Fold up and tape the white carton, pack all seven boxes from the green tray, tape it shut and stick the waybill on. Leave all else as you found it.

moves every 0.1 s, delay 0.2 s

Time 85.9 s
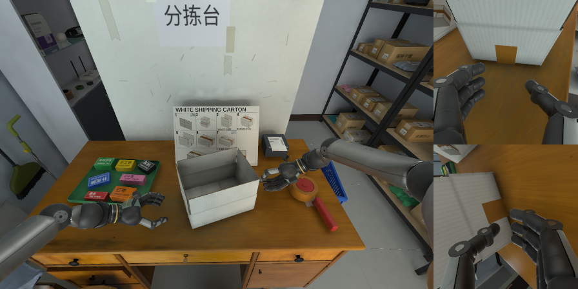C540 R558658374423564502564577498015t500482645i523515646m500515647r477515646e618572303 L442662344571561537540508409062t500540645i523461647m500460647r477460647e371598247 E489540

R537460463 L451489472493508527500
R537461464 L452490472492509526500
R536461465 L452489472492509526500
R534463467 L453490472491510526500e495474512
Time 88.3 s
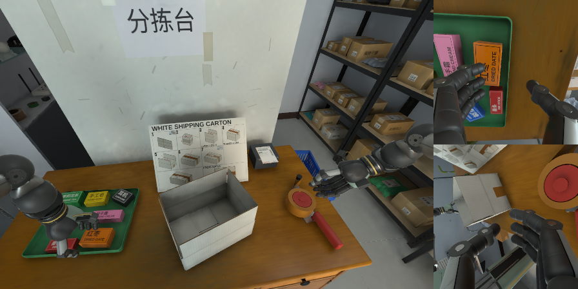C541 R586628347423564502564577498015t500482645i523515646m500515647r477515646e641556270 L394653315500600499503499400063t500541645i523460647m500460647r477460646e362566249 E489540

hold
hold
hold
hold
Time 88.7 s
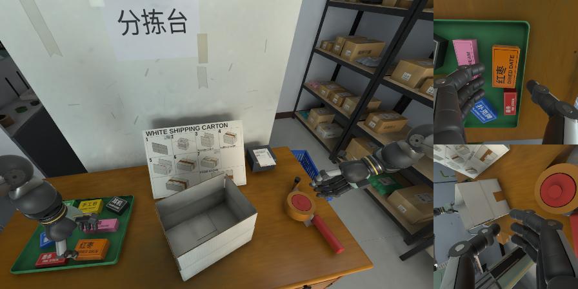C540 R586628347423564502564577499015t500482645i523515646m500515647r477515646e640556271 L393653315500600500503500400063t500541645i523460647m500460647r477460646e361566252 E489540

hold
hold
hold
hold
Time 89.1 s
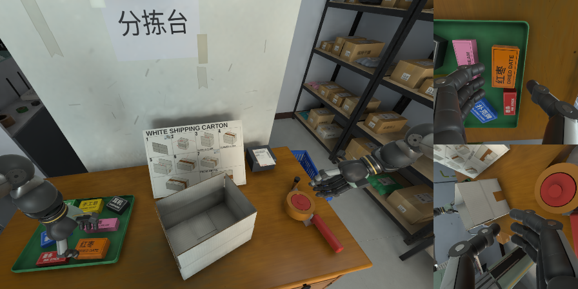C540 R586628347423564502564577498015t500482645i523515646m500515647r477515646e640557272 L393653316500600500503500400063t500541645i523460647m500460647r477460646e362566253 E489540

E504503
E524515
E553534
E581552
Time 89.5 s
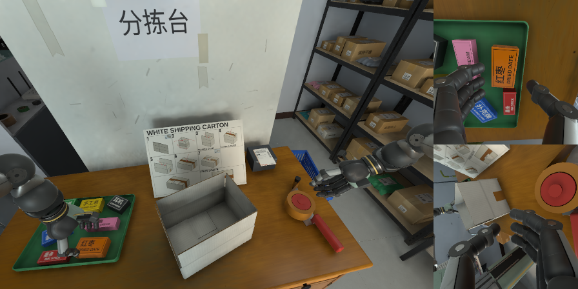C541 R589628345423564504564577497015t500482645i523515646m500515647r477515646e641556269 L395652319500600500501500400063t500541645i523460647m500460647r477460646e362566257 E490541

E592559
E580552
R499499499 E551533
hold
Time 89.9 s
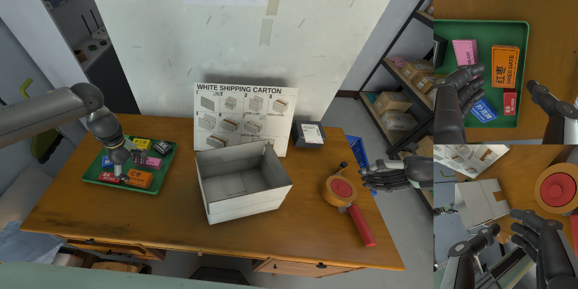C553 R620624316428564527560577478015t500482645i523515646m500515647r477515646e646552227 L428649349500600500471500404063t500541645i523460647m500460647r477460646e377562300 E508552

hold
hold
hold
hold
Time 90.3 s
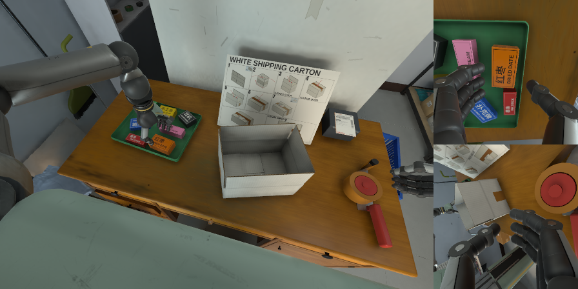C557 R630623301432564536557577470015t500482645i523515646m500515647r477515646e645551210 L443647358500600500459500409063t500541645i523460647m500460647r477460646e387561316 E515557

hold
L499510500e502500502
L498520501e503499503
L498526501e504498504
L500526501e505502504
L499525499e505507503
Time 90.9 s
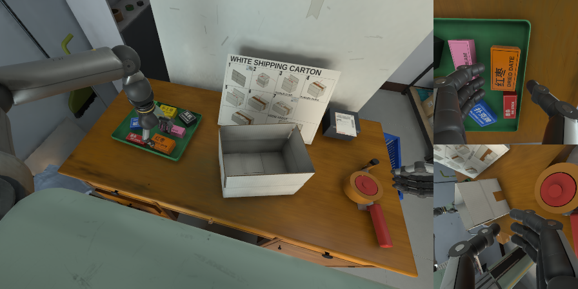C557 R630622301432564536557577470015t500482645i523515646m500515647r477515646e645551210 L443653359500600500459500409063t500541645i523460647m500460647r477460646e388560317 E515557

L499521499t500498500i500502500m500502500r500502500
L499512499t500495500i500505500m500505500r500505500
Lt500491500i500509500m500509500r500509500
L499500499t500493500i500506500m500506500r500506500
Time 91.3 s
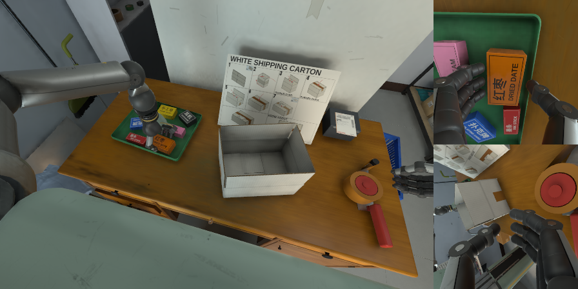C557 R630622301432564536557577470015t500482645i523515646m500515647r477515646e645551210 L443662359500600500459500409063t500541645i523460647m500460647r477460646e389562318 E515557

Lt500496500i500502500m500501500r500501500
Lt500490498i500504499m500504499r500504499
Lt500484497i500508499m500507499r500507499
Lm500508499r500508499
L500498499t500483497i500510499m500510499r500510499
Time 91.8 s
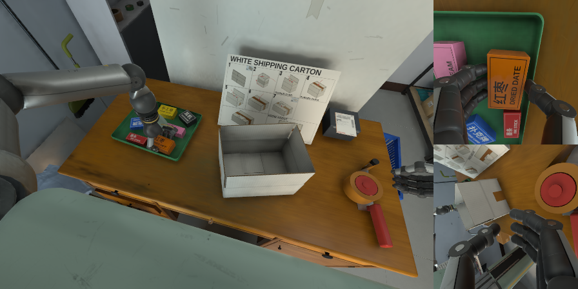C557 R630622301432564536557577470015t500482645i523515646m500515647r477515646e645551210 L443663359500600500459500409051t500535645i523466647m500466647r477466646e389563318 E515557

L500489499t500484496i500510498
L499476500
L500459500500504500500e496478500
L502446499500508500500e498465503
L507441497500512500500e500465503
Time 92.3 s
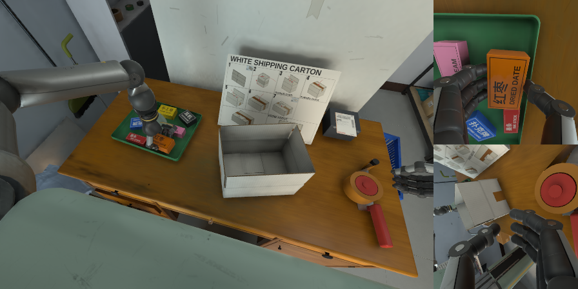C557 R630622301432564536557577470015t500482645i523515646m500515647r477515646e645551210 L443656359500600500458500409050t500534645i523467647m500467647r477467647e388558318 E515557

L511441496500514500500e502472503
L521442494500516500500e511466508
L535444490499518500500e523454514
L550451487499519500500e536446518
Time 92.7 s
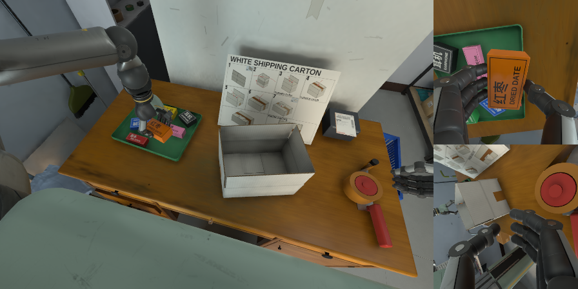C557 R630623301432564536557577470015t500482645i523515646m500515647r477515646e645551210 L447632358501600501442501418050t500534645i523467646m500467647r477467647e389544319 E515557

L562463483500520501500e549442519
L568477481500519501500e560443517
L569489480499519500500e565459516
L571496480499519499500e565479516
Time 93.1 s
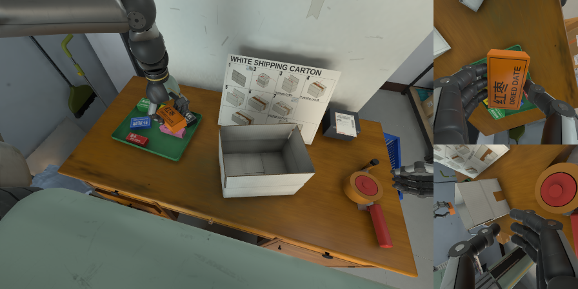C557 R630622301432564536557577470015t500482645i523515646m500515647r477515646e645551210 L467614353500600501423501436050t500534645i523467646m500467647r477467647e401525324 E515557

L571499480499519499500e566492515
L572499480500519499500e568497511
L571499480500519499500e569499505
L569499481500519499500e567500500
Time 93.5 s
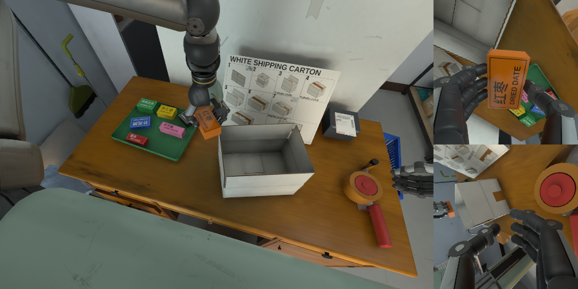C557 R630623301432564536557577470015t500482645i523515646m500515647r477515646e644551210 L501611344499600500407499463050t500534645i523467646m500467647r477467647e436513332 E515557

L563499482500517499500e561501495
L549499486500513499500e549502493
L534499489500510499500e535502493
L519499494500506499500
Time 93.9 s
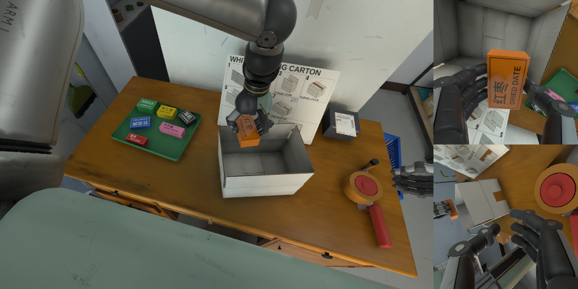C557 R629623301432564536557577470015t500482645i523515646m500515647r477515646e644551210 L530611337500600500401500489050t500534645i523467646m500467647r477467647e462513330 E515557

hold
L500499499
hold
hold
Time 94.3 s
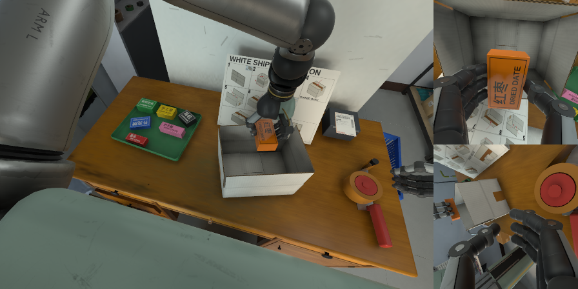C557 R629622301432564536557577470015t500482645i523515646m500515647r477515646e644551210 L537611335500600500400500496050t500534645i523467646m500467647r477467647e467513329 E515557

hold
L498499499
L497499499
hold
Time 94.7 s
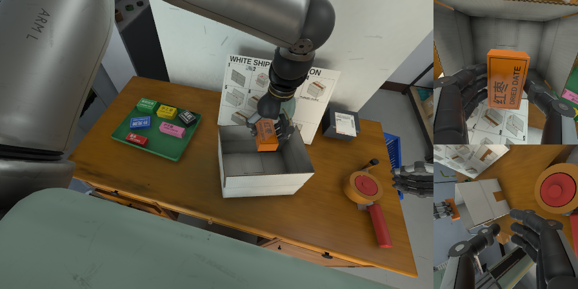C557 R629622301432564536557577470015t500482645i523515646m500515647r477515646e644551210 L538611335500600500400500496050t500534645i523467646m500467647r477467647e467513329 E515557

hold
hold
L498508497
L497519495
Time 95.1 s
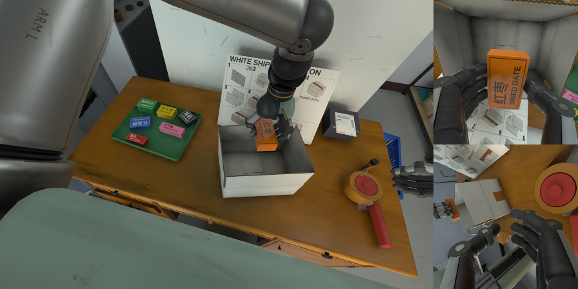C557 R629622301432564536557577470015t500482645i523515646m500515647r477515646e644551210 L537611335500600500400500496050t500534645i523467646m500467647r477467647e467513329 E515557

L497533496
L498544497
L499552498e513530506
L499554499
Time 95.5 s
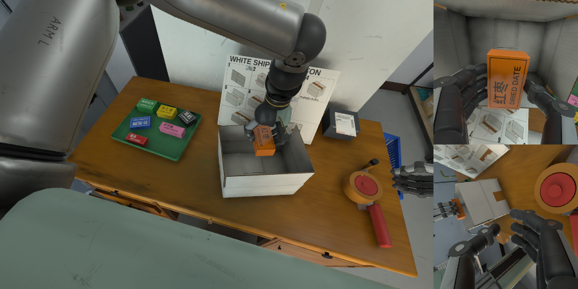C557 R629622301432564536557577470015t500482645i523515646m500515647r477515646e644551210 L537620334500600500400500496050t500534645i523467646m500467647r477467647e468518331 E515557

L499556499
L499554498
L498547498e512532500
L499536499e511524498
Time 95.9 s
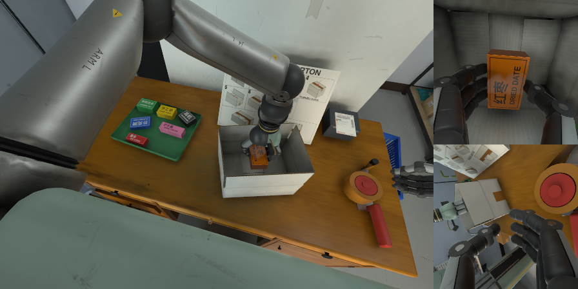C557 R629623301432564536557577470015t500482645i523515646m500515647r477515646e644551210 L537644334500600500400500496050t500534645i523467646m500467647r477467647e473533333 E515557

L499526499
L499518499
L498509499
hold
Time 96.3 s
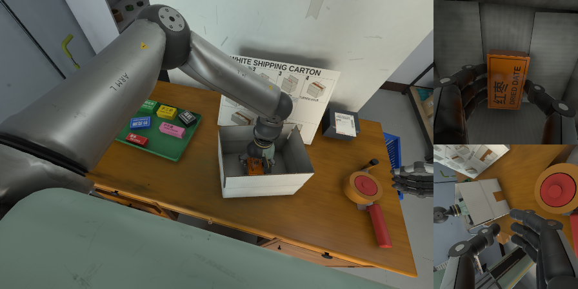C557 R629623301432564536557577470015t500482645i523515646m500515647r477515646e644551210 L537661333500600500400500496050t500534645i523467646m500467647r477467647e476545333 E515557

L498500499500499500500
hold
hold
Lt500487498i500507499m500507499r500507499
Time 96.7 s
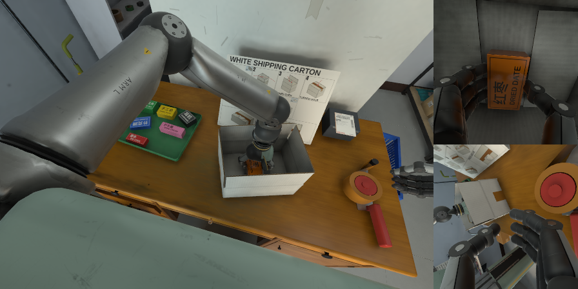C557 R629623301432564536557577470015t500482645i523515646m500515647r477515646e644551210 L537663334500600500400500495050t500534645i523467646m500467647r477467647e477546333 E515557

Lt500496500i500502500m500502500r500502500
Lt500501500i500499500m500499500r500499500
L498501499500500500500
Lt500501500i500499500m500499500r500499500
Li500499500m500499500r500499500
L499499500t500503500i500497500m500497500r500497500
Lt500506500i500494500m500494500r500494500
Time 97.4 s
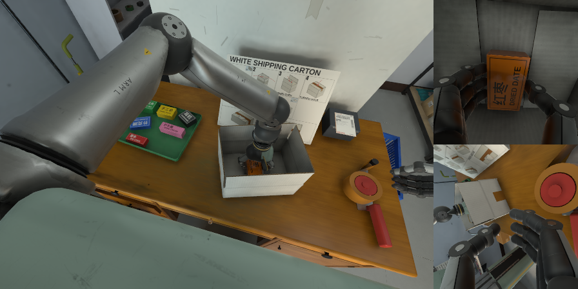C557 R629623301432564536557577470015t500482645i523515646m500515647r477515646e644551210 L537664333500600500400500495053t500536645i523465647m500465647r477465647e477547333 E515557

L499499499i500495500m500495500r500495500
Lt500504500i500497500r500497500
Lm500499500
hold
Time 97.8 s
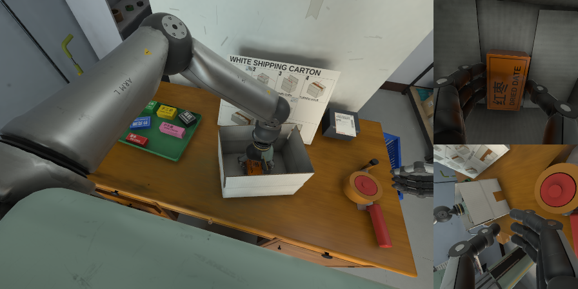C557 R629623301432564536557577470015t500482645i523515646m500515647r477515646e644551210 L537664334500600500400500495061t500540645i523461647m500461647r477461647e477547333 E515557

L499497499
L499487500
L498473500t500498500i500502500m500502500r500502500
L496453501t500495500i500505500m500505500r500505500e492467500
L492437503
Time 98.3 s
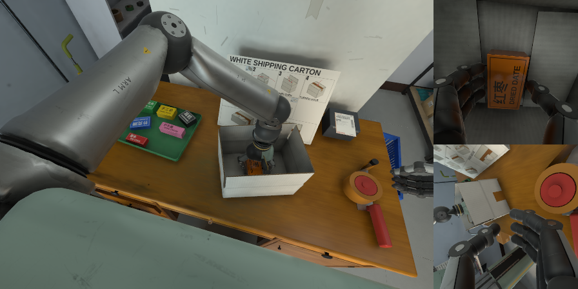C557 R629623301432564536557577470015t500482645i523515646m500515647r477515646e644551210 L536660333500600500400500495064t500542645i523460647m500460647r477460647e475543334 E515557

L482429509t500495500i500505500m500505500r500505500
L469429515500503500500t500498500i500501500m500501500r500501500e462452498
L454440523500515501500t500493499i500504499m500504499r500504499e453455496
L442454529500528501500t500498500i500502500m500502500r500502500e447462493
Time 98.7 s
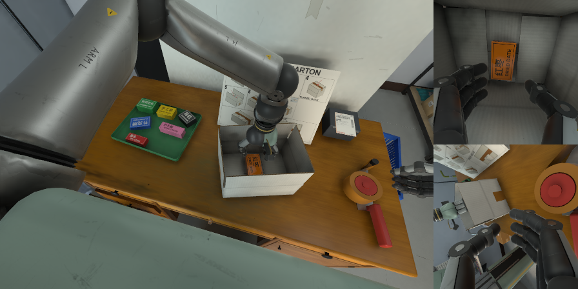C557 R629623301432564536557577470015t500482645i523515646m500515647r477515646e644551210 L533637335500600500400500495055t500538645i523465647m500464647r477464647e467528334 E515557

L432471534499537500500t500494499i500503499m500504499r500503499e443472492
L427485536499542500500t500501500i500500501m500501500r500500501e445482491
L426494537500544500500t500501500e450487489
L427500536500544501500m500499500
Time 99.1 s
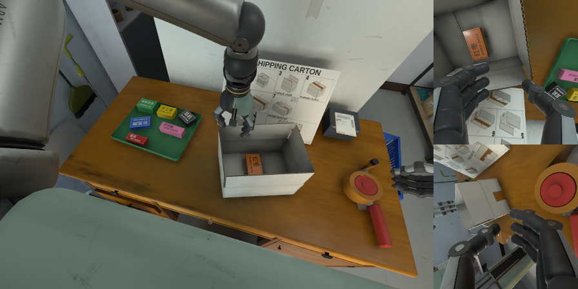C557 R629622301432564536557577470015t500482645i523515646m500515647r477515646e644551210 L506616349501600500408501539048t500533645i523468646m500468646r477467646e437510330 E515557

L428505536500544501500
L429513535500544500500
L435527533501544500500r500500499e469523501
L443540529501543500500e470541507
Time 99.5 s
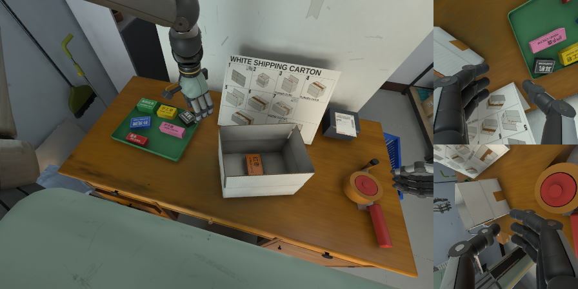C557 R630622301432564536557577470015t500482645i523515646m500515647r477515646e644551210 L479616363500600500443501582049t500534645i523467647m500467646r477467647e423508327 E515557

L456553521501541500500e477552511
L471559513501538500500e486553511
L485550506501530500500e494545509
L494536501501520500500e498535506
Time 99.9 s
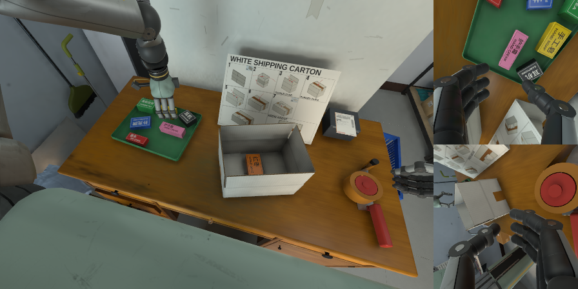C557 R630622301432564536557577470015t500482645i523515646m500515647r477515646e645551210 L455633376501600499503501600049t500534645i523467647m500467646r477467646e410523328 E515557

L500517499501511500500e502519504
L500506499
hold
hold
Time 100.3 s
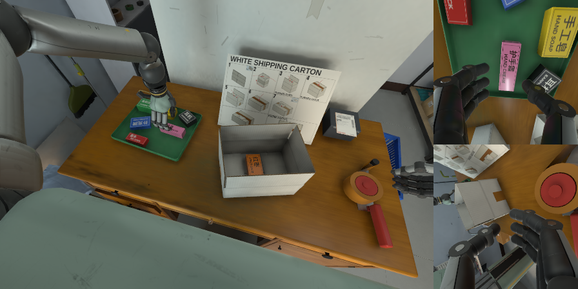C557 R630622301432564536557577470015t500482645i523515646m500515647r477515646e645551209 L451649377500600499536501593049t500535645i523467647m500467646r477467646e408537331 E515557

hold
hold
L500499499
hold
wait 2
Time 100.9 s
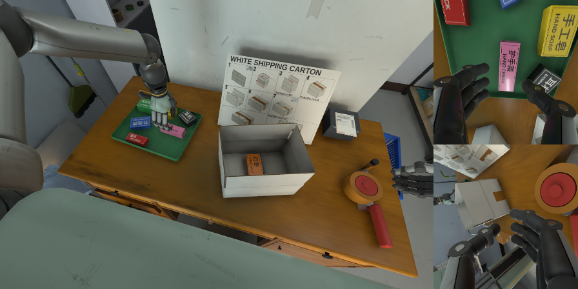C557 R630622301432564536557577470015t500482645i523515646m500515647r477515646e645551210 L451649378500600500536500593049t500535645i523467647m500467646r477467646e408537331 E515557

L499509500e501512502
L499520502e504522504
L498527501e502527504
L499527501e504524504
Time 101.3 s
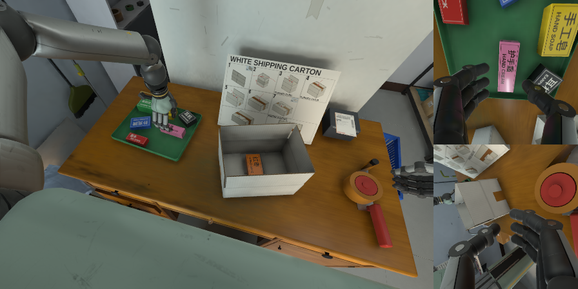C557 R630623301432564536557577470015t500482645i523515646m500515647r477515646e645551210 L451654378500600500536500593049t500535645i523467647m500467646r477467646e408542332 E515557

L498526499e505521504
L499522499t500499500i500503499m500501500r500501500e506516502
L500511499t500495500i500506499m500505500r500505500e505507502
Lt500492500i500509499m500508500r500508500
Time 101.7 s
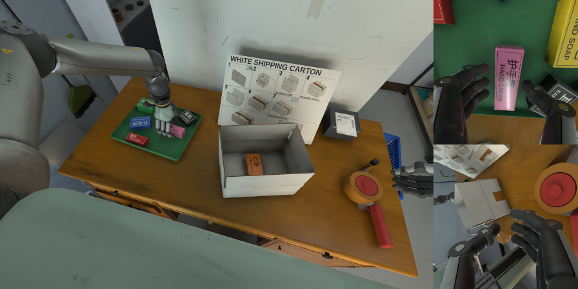C557 R630622301432564536557577470015t500482645i523515646m500515647r477515646e645551210 L451664378500600499536501593049t500534645i523467647m500467646r477467646e410549332 E515557

Lt500489500i500511500m500511500r500511500
L499499500t500492500i500506500m500507500r500507500
Lt500496499i500501500m500501500r500501500
Lt500492497i500503499m500502499r500502499
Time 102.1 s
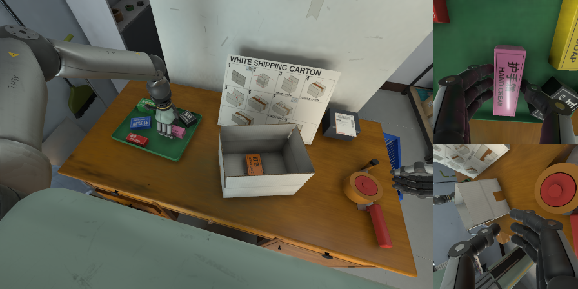C557 R630623301432564536557577470015t500482645i523515646m500515647r477515646e645551210 L451666378500600500536500593034t500527645i523476646m500475646r477475646e410551332 E515557

Lt500486495i500506498m500506498r500505498
L499498499i500507498r500506498
L499488499t500486496i500510498m500509498r500508498
L499473499
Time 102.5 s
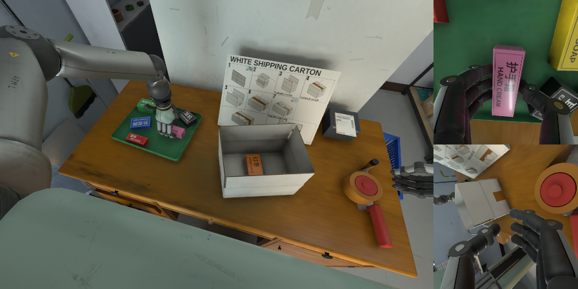C557 R630623301432564536557577470015t500482645i523515646m500515647r477515646e645551210 L451666378500600500536500593031t500525644i523476646m500476646r477475646e410551332 E515557

L500455499500504500500
L502440498500509500500
L510429493500513500500
L518427486500516500500e500461494
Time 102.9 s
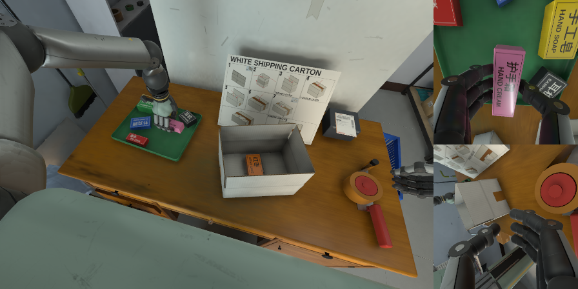C557 R630623301432564536557577470015t500482645i523515646m500515647r477515646e645551209 L451652378500600500540500592030t500525644i523477647m500477646r477476646e407545331 E515557

L532434478500517500500e509463497
L545446470500517501500e521464501
L556462463499517501500e531467505
L562476459499517500500e538476508
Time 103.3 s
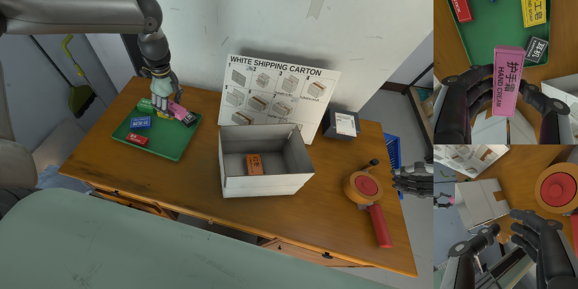C557 R630622301432564536557577470015t500482645i523515646m500515647r477515646e645551210 L465620370500600501562499578030t500525644i523477647m500477646r477476646e408525328 E515557

L565488456499518500500e544486511
L566495456499518500500e550492512
L566499456499517499500e555495510
L565500456499516499500
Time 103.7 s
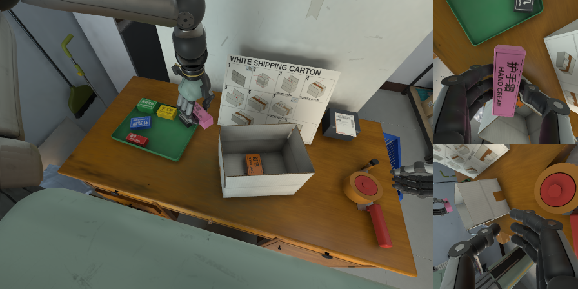C557 R630623301432564536557577470015t500482645i523515646m500515647r477515646e644551210 L493614352499600500581500559030t500525644i523477647m500477646r477476646e426518332 E515557

L566502455500517499500
L564507457500517499500
L558524461500517499500
L549542467500517499500e560524497
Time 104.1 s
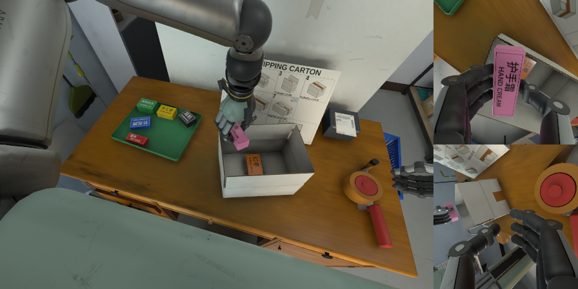C557 R629623301432564536557577470015t500482645i523515646m500515647r477515646e644551210 L522615333500600500593500537030t500525644i523477647m500477646r477476646e452517334 E515557

L531559478499517499500e545534499
L514568489499516499500e530546502
L502563496500512499500e517545503
L498551499501508499500
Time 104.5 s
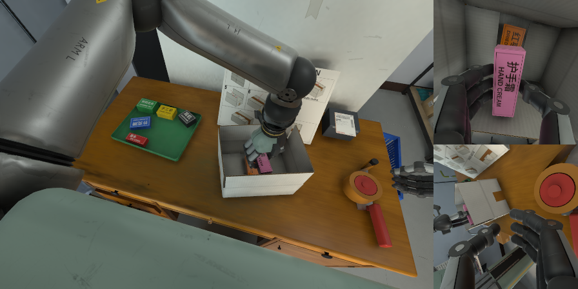C557 R629623301432564536557577470015t500482645i523515646m500515647r477515646e644551210 L537639323499600499599501513030t500525644i523477647m500477646r477476646e472532333 E515557

L497536500501504499500
L498524499
L498512500
hold
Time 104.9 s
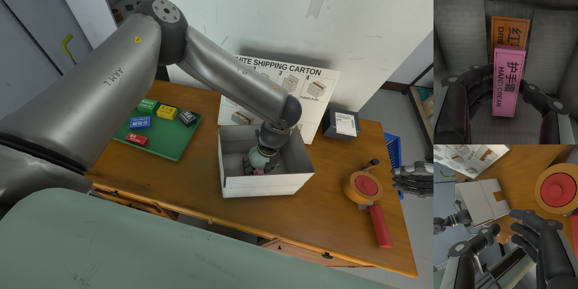C557 R629622301432564536557577470015t500482645i523515646m500515647r477515646e644551210 L537656323500600500600500505030t500525644i523477647m500477646r477476646e476543333 E515557

hold
hold
hold
hold
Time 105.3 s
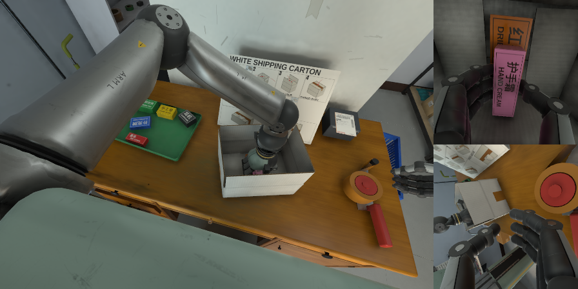C557 R629622301432564536557577470015t500482645i523515646m500515647r477515646e644551210 L537657323500600500600500505030t500525644i523477647m500477646r477476646e476544333 E515557

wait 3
Lt500493498i500504498m500504499r500503499
Lt500499500i500501500m500501500r500501500
Lt500501500i500499500m500499500r500499500
Lm500499500r500499500
Lt500500499i500499500m500499500r500499500
Lt500501500i500498500m500498500r500498500
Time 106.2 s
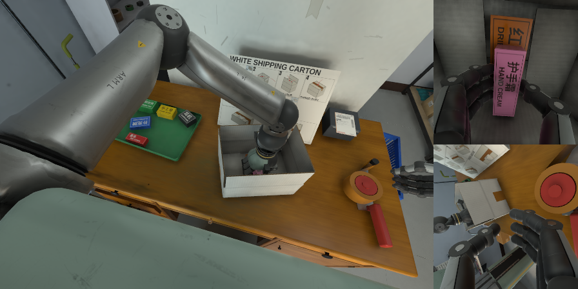C557 R629622301432564536557577470015t500482645i523515646m500515647r477515646e644551210 L537657323500600500600500505033t500527645i523476647m500476646r477475646e476544333 E515557

Lt500504500i500495500m500496500r500496500
Lt500505500i500496500r500496500
Lt500503500m500497500
Li500497500m500498500
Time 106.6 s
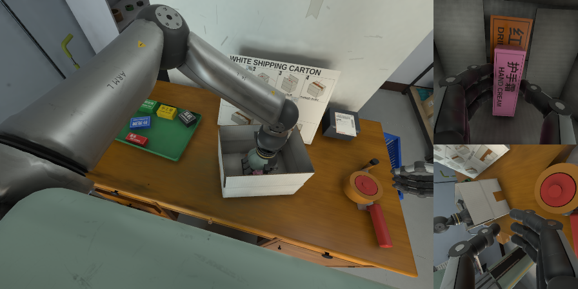C557 R629622301432564536557577470015t500482645i523515646m500515647r477515646e644551210 L537657323500600500600500505038t500529644i523473647m500473646r477473646e476544333 E515557

L498493500t500501500m500498500r500499500
L498482500
L496465502500499500500t500504500i500497500m500496500r500496500
L493447505500496500500t500507500i500494500m500493500r500493500
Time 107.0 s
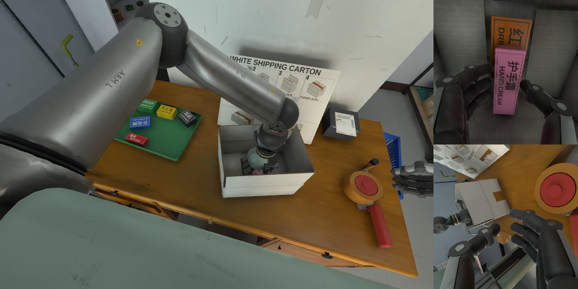C557 R629622301432564536557577470015t500482645i523515646m500515647r477515646e644551210 L537654323500600500600500505043t500531644i523470647m500470646r477471646e475542334 E515557

L486437513500493500500t500510500i500491500m500490500r500490500
L475436524500490500500i500492500
L464443535500489500500m500495500
L454457545499489501500e453473499
